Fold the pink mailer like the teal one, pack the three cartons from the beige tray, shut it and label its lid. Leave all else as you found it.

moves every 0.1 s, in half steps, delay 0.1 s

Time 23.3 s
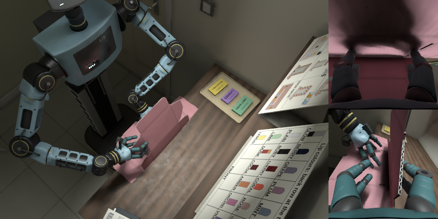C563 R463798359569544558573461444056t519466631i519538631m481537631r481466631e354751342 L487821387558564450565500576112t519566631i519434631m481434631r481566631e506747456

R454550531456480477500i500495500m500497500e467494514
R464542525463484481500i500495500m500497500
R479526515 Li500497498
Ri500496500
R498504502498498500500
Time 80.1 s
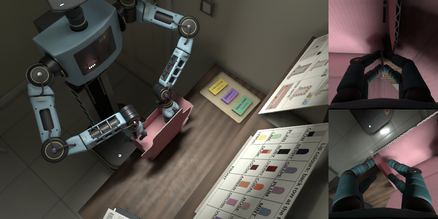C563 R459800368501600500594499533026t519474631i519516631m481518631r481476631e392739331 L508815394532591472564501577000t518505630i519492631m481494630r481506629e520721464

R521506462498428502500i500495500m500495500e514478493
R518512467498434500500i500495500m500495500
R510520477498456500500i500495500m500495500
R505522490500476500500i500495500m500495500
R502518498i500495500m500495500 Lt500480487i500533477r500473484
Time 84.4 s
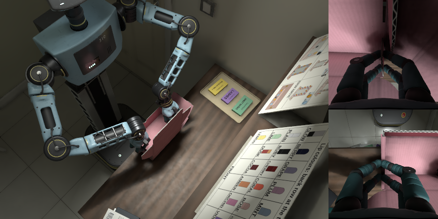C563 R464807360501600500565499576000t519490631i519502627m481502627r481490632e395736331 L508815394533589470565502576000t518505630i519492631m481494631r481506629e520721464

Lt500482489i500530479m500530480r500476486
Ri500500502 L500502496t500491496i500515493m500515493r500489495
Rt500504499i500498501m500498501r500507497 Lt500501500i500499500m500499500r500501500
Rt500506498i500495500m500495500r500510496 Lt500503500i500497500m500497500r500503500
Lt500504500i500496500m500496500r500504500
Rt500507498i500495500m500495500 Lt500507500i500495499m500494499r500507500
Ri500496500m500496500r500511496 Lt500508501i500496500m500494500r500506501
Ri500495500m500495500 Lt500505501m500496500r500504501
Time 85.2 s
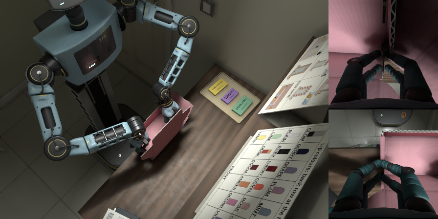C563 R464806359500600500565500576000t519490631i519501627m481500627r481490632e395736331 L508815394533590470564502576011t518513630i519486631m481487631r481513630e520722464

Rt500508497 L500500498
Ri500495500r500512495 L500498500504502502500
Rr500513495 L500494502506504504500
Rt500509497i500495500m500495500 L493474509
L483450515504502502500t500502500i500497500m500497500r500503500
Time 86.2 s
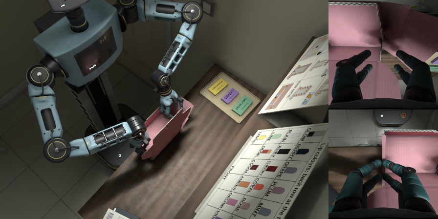C563 R466802360500600500565500576008t519486631i519511631m481511631r481487631e397735331 L506794404526593473566504575058t518538631i519463631m481463631r481537631e523708480

R571500567 L559434624503500514500e470490682
R562542554 L567472632504500500500t500501500e454522678
R538580527 L569504632503500490500m500499500e435540665
R514604505 L555544625492500476500
R500614494e506538530 L528584612478502465500
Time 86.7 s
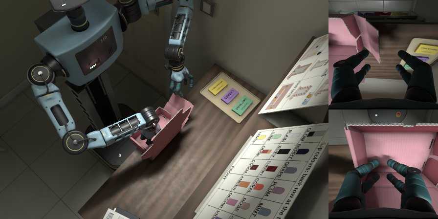C563 R478811370499600500566501575016t519484631i519516631m481516631r481484631e409741339 L519788431525593472566504575062t518539631i519461631m481461631r481538631e513710517

R496594494 L500608594465504458500
R496566498 L481616579461506457500
R496542498 L468614564459508461500e490530505
R498530498 L464606553462510467500e509546479
R498522498 L465590539466510474500e510558475
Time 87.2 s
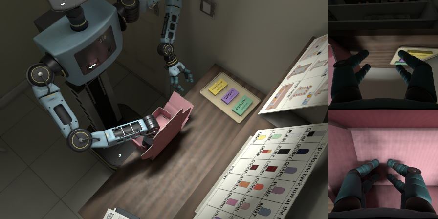C563 R477824369499600500566500576016t519484631i519516631m481515631r481484631e410745343 L519809446547573451569503572062t518539631i519461631m481461631r481539631e504716528

R496522496m500501500 L473558522e507544481
hold
R496522496 L496508500496500498500
Rm500501501
L500500498500500500500
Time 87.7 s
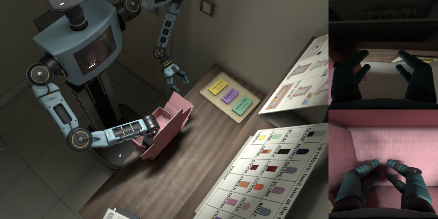C563 R477824369499600500566501576016t519484631i519516631m481515630r481484631e410745343 L515818450552562441572506569062t518539631i519461631m481461631r481539631e506723524

Rr500500501
Rt499500500m500502501
L499502492
Ri500500501 L500504478
L499506462500502500500
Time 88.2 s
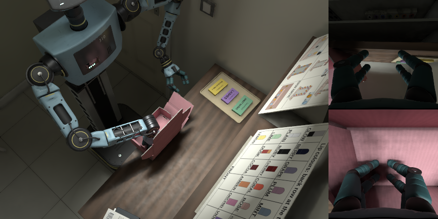C563 R477824369500600500566500575016t518484631i519516631m481515631r481484631e410745343 L515818450552562441572506569062t518539631i519461631m481461631r481539631e506723524

Rt500502499i500496499m500497499r500504499 L501508450500502498500
Rt500506498i500491497m500492497r500509497 L498506448500500500500
Rt500507498i500489496m500489496r500512496 L497496462502496506500
Rt500506498i500488496m500489496r500513496 L498484476503488514500
Ri500494498m500494498r500509497 L499474484504484522500
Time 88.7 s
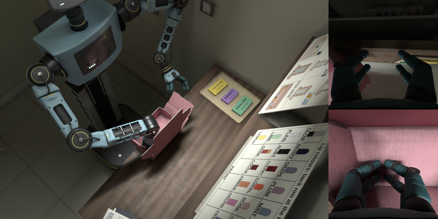C563 R477824369499600499566501575003t518489628i519508628m481508628r481489628e410745343 L515819441551563442571506570062t518539631i519461631m481461631r481539631e509727519

Rt500500501i500500501m500500501r500502500 L497464482502478526500
Rt500498502i500504502m500503502r500499502 L488456473500476530500
Rt500497502i500505502m500505502r500497502 L475450462498472534500
Rt500497502i500506502m500506502r500496502 L458448449493466541500
Rt500497502i500506502m500506502r500496502 L446450442487460545500
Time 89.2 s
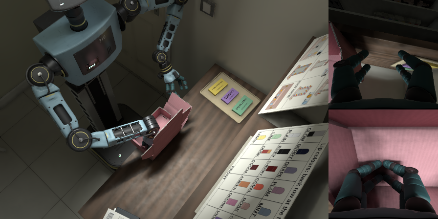C563 R477824369499600499566501575002t519489628i519507628m481507628r481491628e410745343 L513810436546573450556520581062t518539631i519461631m481461631r481539631e509724520

Rt500497502i500506502m500506502r500496502 L442456444481456545500
Rt500497502m500506502r500495502 L444466448477456546500e518512465
Ri500506502 L442476446473458546500e515518461
Ri500505502r500496502 L440486446471462546500e512522465
Rt500498502i500503502m500503502r500498502 L449494455471470538500e506520478
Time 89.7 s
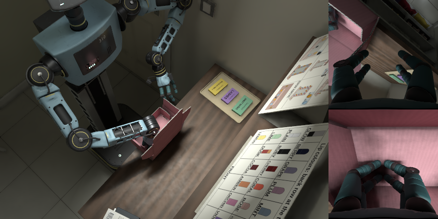C563 R477824369499600500566501576005t519488629i519509628m481509628r481490628e410745343 L500802424536580451517546587062t518539631i519461631m481461631r481539631e513726513

Rt500499501i500502501m500502501r500499501 L462500469474478530500
L472502478476482524500
Rt500498502i500503502m500503502r500498502 L474504478478482524500
Rm500504502r500497502 L468508474478482524500
R498518500i500504502 L464512468477482522500
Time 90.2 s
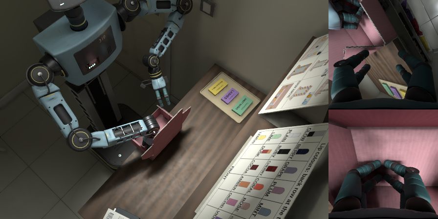C563 R477824369499600499566501575005t519488629i519509629m481509629r481490629e410745343 L492803417527576441489563577061t518539631i519462631m481461631r481539631e513731509

Rt500497502r500496502 L462520467477484520500i500498500
Ri500505502m500505502 L466522470479486517500
L477518482i500498500
L489508491492496505500
Ri500506502m500506502r500495502
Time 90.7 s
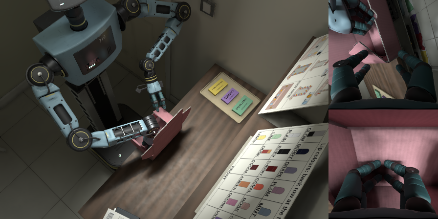C563 R477824369499600499566501575005t519488629i519509629m481509629r481490629e410745343 L486806412525571434475571566063t518539631i519460631m481461631r481539631e512738506

L500502498500500500500
L500502498
Rt500497502
L502502494502502500500t500505500i500496501m500495500r500505500
L503504486508508501500i500495501
L506508478512516503500
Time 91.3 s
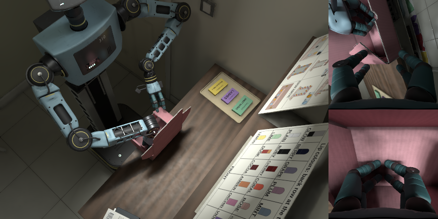C563 R477824369499600500566501576006t519488629i519510629m481510629r481490629e410745343 L485806412525571434475571566068t518542631i519458631m481459631r481541631e512738506

L508510471516520505500t500501500i500497500
L510510471516522505500t500499500i500499500m500502500r500498500
L510510475510526503500t500492500i500511500m500513500r500487500
L513508481504530502500t500485499i500523498m500523498r500477498
L511510487502530500500t500477496i500536493m500534492r500466492
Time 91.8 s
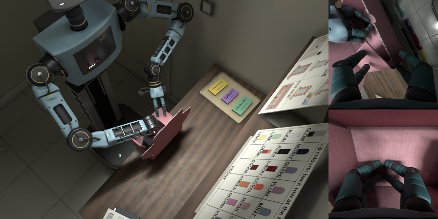C563 R477824369499600500566501576007t519488629i519510629m481510629r481490629e410745343 L487808406511577437486564576058t519536631i519462632m481468631r481535631e515734501

L509508487506524502500t500502500i500500499m500494500r500503500e515476481
L505508484516516501500t500510501r500509501
L503508480526508502500t500514502i500482502r500512501
L501510482532502502500t500506501i500487501r500509501
L501510484534500502500t500503500i500488500m500494500r500506500
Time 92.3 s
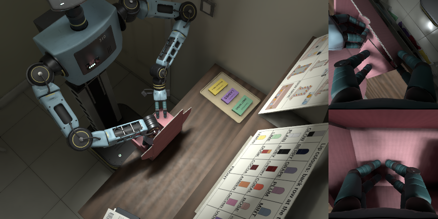C563 R478824369500600500565501576008t519488630i519512629m481512629r481488629e410745343 L489810404504583444495556583061t519540631i519462631m481464631r481539631e518731497

L501510488532500502500r500502500
L501510488528500502500m500497500r500499499
L501510488526500502500i500502500m500497500
L501512488526500502500i500504501m500497501r500500499
L499518488530500502500i500505500r500501500
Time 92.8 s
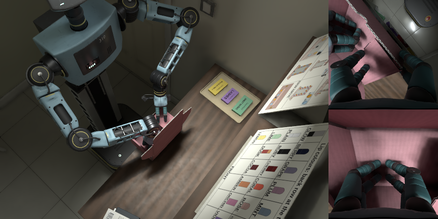C563 R478824369500600500566500576008t519488629i519512629m481512629r481488629e410745343 L489812403502593463494537593071t519541631i519454631m481459631r481541631e520729485

L501522488532500502500i500504500m500499500r500500501
L499526490532500502500m500501500
L500528494530500502500t500499500i500502500m500502500r500497500
L500528498526500502500t500494500i500509500m500510500r500489500
L500528502524500500500
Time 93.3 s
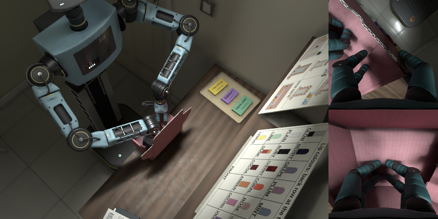C563 R478824369500600500566500576008t519488629i519512629m481512629r481488629e410745343 L489816401501599484494516599066t519541631i519459631m481457631r481541631e520729472

L498526504520500501500
L499524508516500501500t500496500i500505500m500508500r500492500
L499520510512500501500t500496500i500505500m500508500r500492499
L499514512508500501500t500490498i500511498m500515498r500485497
L499510514506500502500t500489498i500513497m500516497r500484497
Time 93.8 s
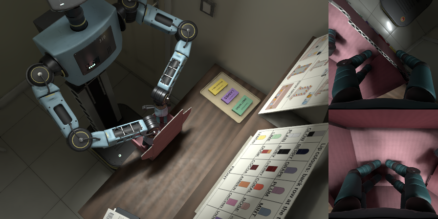C563 R478824369500600500565500576008t519488629i519512629m481512629r481488629e410745343 L489821403500600497494503600045t519532631i519471631m481467631r481531631e518731466

L499504516t500489498i500513497m500517497r500484497e502494502
L499502516t500490498i500512497m500517496r500484496
L499500516500498500500i500509498m500520496r500485497
L499500512t500495499i500507498m500523494r500486496
Li500505499m500526493r500486496
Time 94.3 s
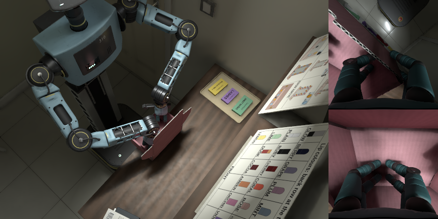C563 R478824369500600500565500576008t519488629i519512629m481512629r481488629e410745343 L488821406500600498495502600018t519520629i519486627m481469631r481522630e518730466

Lt500497499i500504498m500529491r500486495
Lt500496499i500504498m500530490r500485495
Li500504499m500531490r500484495
L500500506498498500500t500495499i500504499m500533489r500483494
L500500506488496499500i500504499m500534488r500482493
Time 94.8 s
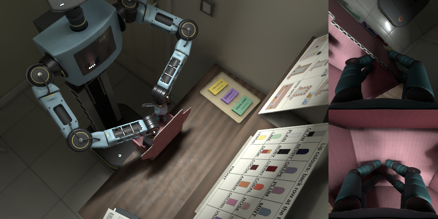C563 R478824369500600500565500576008t519488629i519512629m481513629r481489629e410745343 L488821406500600498495502600009t519518628i519493625m481469631r481520630e519730467

L501498508480496499500t500495498i500504498m500535487r500481492
L501496510472496498500t500494498i500504498m500536486r500480491
L501494508470496498500t500494498i500505498r500479491
L501492508468496498500t500494498i500507496r500479490
L500492506472498500500t499494498i500509495r500479490
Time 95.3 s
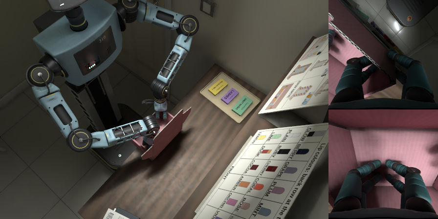C563 R478824369500600500565500576008t519488629i519512629m481513629r481489629e410745343 L488821407501598479495521598005t519515628i519494625m481481629r481517629e520730477

L500492504480498499500t499493497i500511493m500525488r500478489
Li500513492m500522489r500478489
Lt500493497i500515491r500478489
Lt500493497i500516490r500478489
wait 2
L500500500500500500500
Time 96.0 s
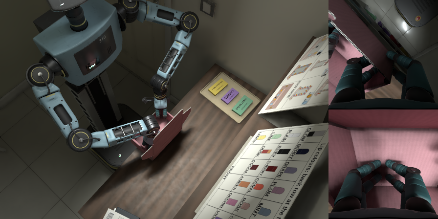C563 R478824369500600500565500576008t519488629i519512629m481512629r481488629e410745343 L488821407502596472494529596004t519514627i519494625m481486628r481515628e520731481

Li500516489
hold
Lm500518491
L500500500500500500500
Li500516489
hold
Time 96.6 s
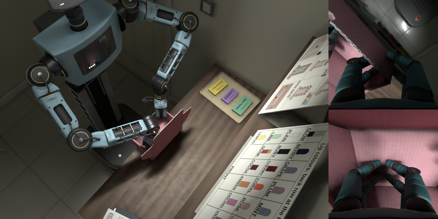C563 R478824369500600500565500576008t519488629i519512629m481513629r481488629e410745343 L488821407502596472494528596004t519514627i519494625m481486628r481515628e520731481

Lt499494498
Lt500495498i500514490m500516492r500481491
Lt500498499i500506496m500507497r500492497
Lt500501500i500499500m500499500r500501500
Lt500503500i500498500m500497500r500503500
Lt500505500i500496500m500496500r500504500
L500500498i500497500r500504500
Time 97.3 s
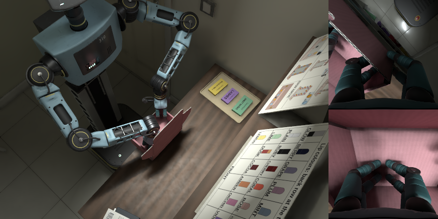C563 R478824369500600500565500576008t519488629i519512629m481512629r481488629e410745343 L488821408502596472494528596009t519516627i519491625m481483628r481517628e520731481

Lt500502500m500498500
Lr500501500
L500498498
L500476498506500502500t500501501i500494502m500498501r500501501
L500448498516500501500t500504503i500490504m500495502r500504502
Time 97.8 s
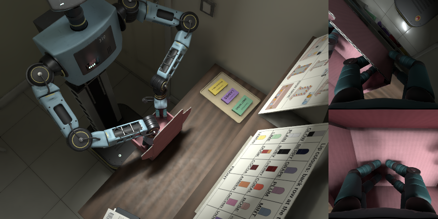C563 R478824369500600500565500576008t519488629i519512629m481512629r481488629e410745343 L488821407502596472494528596014t519519627i519489625m481480628r481520628e520731481

L500418496526500502500t500506503i500488504m500494502r500505502
L500404496536500502500t499502503i500496504m500500502r500501502
L506410494536512502500t499498501r500498501
L513426489532526500500t500496501m500503501r500497501
L523452484522546498500t500495500i500504500m500504500r500496500
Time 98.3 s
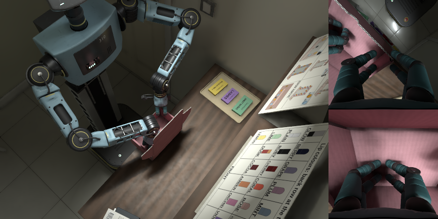C563 R478824369500600500565500576008t519488629i519512629m481513629r481488629e410745343 L489804407500600491497509600026t518522631i519479631m481478631r481522631e522721474

L533476482512560499500t500495500i500504500m500505500r500496500e500474474
L539492479506570500500t500495500i500504500m500505500r500496500e501476482
L541500479502574500500t500495500i500504500m500505500r500496500e499486484
L541504479502574498500t500495500i500504500m500505500r500496500e499492488
L539510481502570498500t500495500i500504500m500505500r500496500e499496490
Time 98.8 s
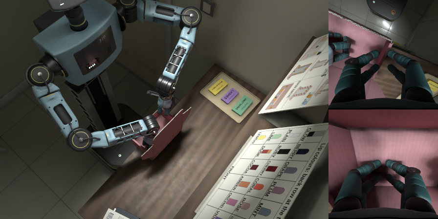C563 R478824369500600500565500576008t519488629i519512629m481512629r481488629e410745343 L495800404499600499536501593015t519515631i519484631m481484631r481518631e522717470

L527516486502552498500t500495500i500504500m500505500r500496500
L516524493500530500500t500495500i500504500m500505500r500496500
L504520496500512500500t500495500i500504500m500505500r500496500
Lt500495500i500504500m500505500r500496500
Li500504500m500505500r500496500
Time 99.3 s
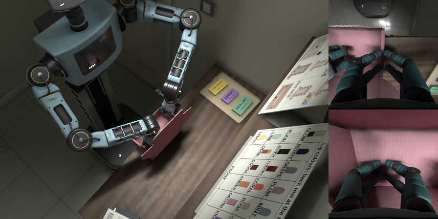C563 R478824369500600500565500576008t519488629i519512629m481512629r481488629e410745343 L501803402500600500566500575001t519507631i519490631m481491631r481512631e522718468

Li500504500r500496500
Li500505500r500496500
Lr500495500
L502504498t500496498i500505498m500505498r500496498
L504508496500502500500i500505497m500506498r500496498
L504512496
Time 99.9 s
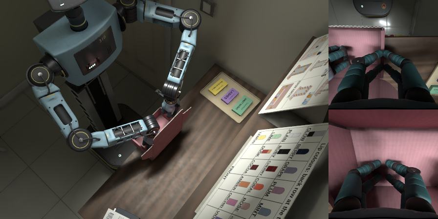C563 R478824369500600500565500576008t519488629i519512629m481512629r481488629e410745343 L501804402500600500566500575000t519505632i519493632m481494632r481507631e522718468

L504514496t500496498i500506497m500506497r500495498
L502514498
L500516498t500495499
L500516500
L500520500t500495498r500495498
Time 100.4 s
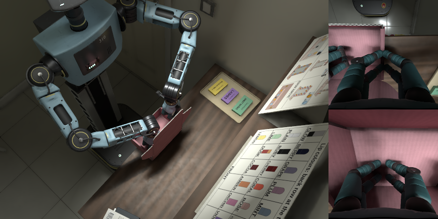C563 R478824369500600500565500576008t519488629i519512629m481513629r481489629e410745343 L501806401500600499567500575000t519505632i519492631m481496630r481508631e521719467

L502524502t500491495i500513494m500512495r500488494
L502524502t500493497i500510496m500508498r500491496
L502524502i500510496m500508498
Lt500492497i500512495m500510497r500490496
Lt500491496i500513494m500511495r500488494
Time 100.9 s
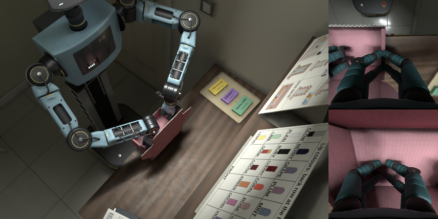C563 R478824369500600500565500576008t519488629i519512629m481513629r481488629e410745343 L501806401500600499567501574000t519504631i519493631m481496630r481508631e521719467

Lt500490496i500514494m500512495r500487494
Lt500489495i500515493m500513494r500486493
Li500517492m500515494r500485493
Lt500488494i500518491m500516493r500483492
L502516502t500487494i500519490m500517492r500482491
L500498500t500486493i500520489m500518491r500481490
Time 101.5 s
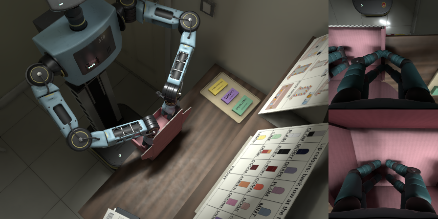C563 R478824369500600500566500576008t519488629i519512629m481513629r481488629e410745343 L501806401500600499567500574000t519504631i519493631m481497630r481507631e521720467

L500484498t500487493i500518490m500517491r500483490
L498482498t500497497i500508495m500506496r500492495
Lt500510500i500494499m500491500r500506499
Lt500516500i500487500m500484501r500512500
hold
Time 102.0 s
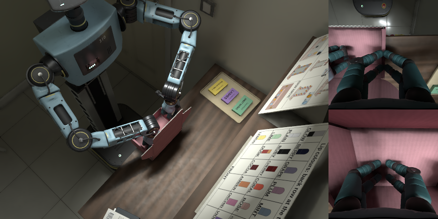C563 R478824369500600500565500576008t519488629i519512629m481513629r481488629e410745343 L500804401500600500567500575007t519513631i519489630m481490630r481512630e521719468

Lm500490501
hold
hold
L500508500
L500528498
L500548498
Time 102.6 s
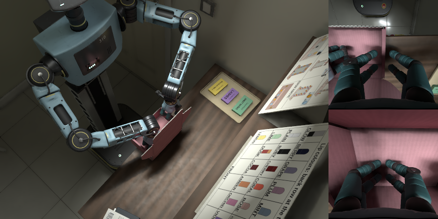C563 R478824369500600500565500576008t519488629i519512629m481513629r481488629e410745343 L501804401500600500567500575024t519520631i519480631m481480631r481519631e521719468

L500560498
L500556500
L500536500
hold
hold
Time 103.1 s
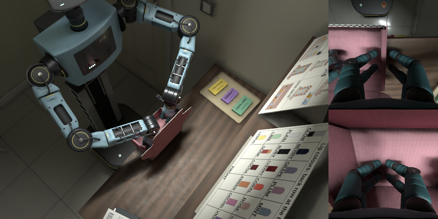C563 R478824369500600500565500576008t519488629i519512629m481513629r481488629e410745343 L500815401500600500567500575024t519520631i519480631m481480631r481520631e520724465

Lt500496500i500505500m500505500r500496500
hold
Lt500496500i500505500m500505500r500496500
Lt500496500i500505500m500505500r500496500
Lt500496500i500505500m500505500r500496500
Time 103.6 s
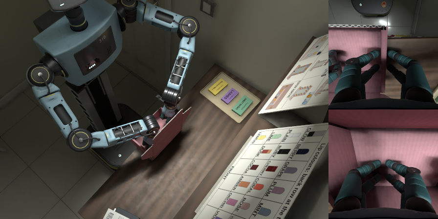C563 R478824369500600500565500576008t519488629i519512629m481513629r481488629e410745343 L501815401500600500567500575015t519516631i519485631m481485631r481516631e520724465

L500502500t500496500i500505500m500505500r500496500
Lt500496500i500505500m500505500r500496500
Lt500501500i500500499m500501500r500496500
Lt500495498i500510496m500510496r500491497
Lt500487494i500521489m500522489r500480490
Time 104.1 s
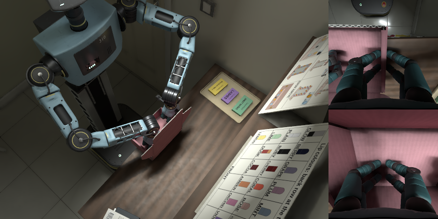C563 R478824369500600500565500576008t519488629i519512629m481513629r481488629e410745343 L501815401500600500567500575008t519513631i519488631m481488632r481512631e520724466

Lt500480490i500530482m500531481r500471482
Li500529482
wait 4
R496488498t500496502i500504502m500503502r500496502
R496454498t500491502i500509502m500508502r500491502
R496412498t500484502i500515502m500515502r500484502
R494380500t500485500i500515500m500516500r500484500
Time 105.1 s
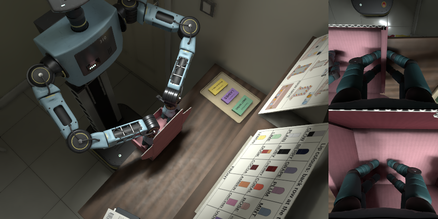C563 R478820369500600500566500575020t519482631i519518631m481517631r481483631e410745342 L501815400500600500567500575003t519510630i519491630m481491631r481510630e520724466

R483368493502498498500i500511500
R467370484504494498500e465444454
R431390463508488495500
R398412443512482495500m500501500r500499500 L498500500
R373428429514480493500
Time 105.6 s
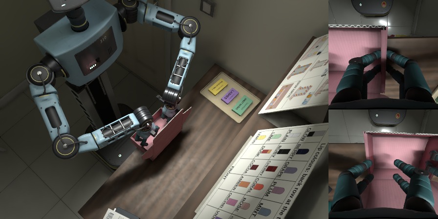C563 R471795365502600503562497578045t519469631i519531631m481531631r481469631e403735333 L501815401500600500567500575003t519510630i519491630m481491631r481510630e520724466

R362436423516478493500 L502500498
R360438423516476493500 L521500487
R360440423516476493500 L542500475e494498478
R362440423516476493500 L560500466
R367442425516476493500 L566500465500498500500
